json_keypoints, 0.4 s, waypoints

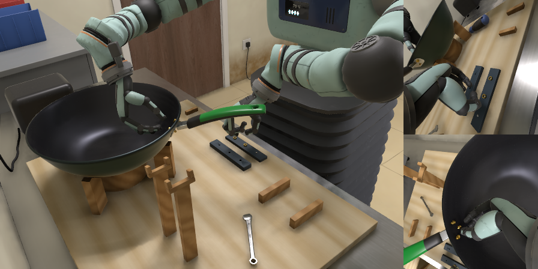R 504 -64 1015, -53 71 -46, 62 -4 -78, 10, tips 12 29 105, 18 51 105, 4 51 105. L 311 -11 905, 6 7 -100, -82 57 -1, 6, tips 14 -26 90, 15 -53 91, 5 -36 62. Base. Camera 831 484 1397, -52 -65 -56, -75 66 -7
{"right": {"points": [567.7, -148.6, 1070.8, 494.5, -63.0, 1027.0, 513.1, -64.3, 1003.5], "thumb": [12.3, 28.5, 104.6], "index": [18.0, 51.0, 105.3], "middle": [3.8, 51.2, 105.3]}, "left": {"points": [303.4, -20.0, 1024.6, 300.0, -3.9, 905.1, 321.2, -18.4, 905.3], "thumb": [14.3, -26.3, 89.9], "index": [15.0, -52.9, 91.0], "middle": [5.4, -36.2, 62.1]}, "base": [0.0, 0.0, 0.000]}

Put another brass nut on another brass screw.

{"right": {"points": [568.3, -149.2, 1070.5, 495.0, -63.4, 1026.9, 513.8, -64.8, 1003.2], "thumb": [12.3, 28.3, 104.7], "index": [18.0, 51.1, 105.3], "middle": [3.8, 51.3, 105.4]}, "left": {"points": [296.3, -20.3, 1019.6, 291.3, -2.0, 900.3, 314.6, -18.7, 900.2], "thumb": [14.2, -24.7, 90.5], "index": [14.7, -54.7, 91.5], "middle": [5.4, -36.3, 62.5]}}
